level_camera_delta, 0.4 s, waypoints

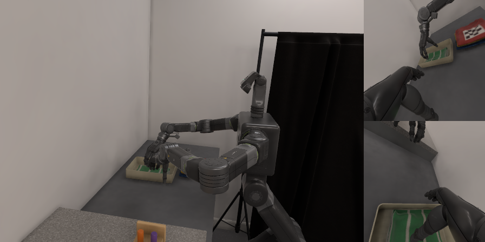R -121 647 1427, 0 100 0, -64 0 -77, 96, tips 15 -12 123, 21 106 124, 4 106 125, -13 107 122, -27 101 104. L -75 579 1138, -7 99 15, 43 17 -89, 96, tips 15 12 123, 21 -105 124, 4 -106 125, -12 -106 122, -28 -104 102. Base. Camera 760, 1 26 97, 100 -6 0

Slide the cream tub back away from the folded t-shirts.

R482496466498525503499t500500500i500500500m500499500r500499500l500504498 L501496477501493501500t500499500i500500500m500500500r500500500l500500500 B500500500
